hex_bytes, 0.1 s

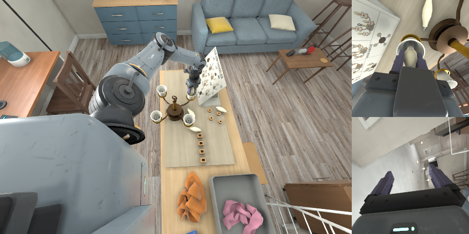R 452 241 -420, 98 -18 3, 16 95 26, 94. L 122 812 633, 0 100 0, -89 0 -46, 34. Base. Head 85 63. Camera 1801, 0 89 45, 100 0 0

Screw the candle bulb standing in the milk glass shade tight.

8008008008008008000008017FB8088007F7ACFAEA800800800800800
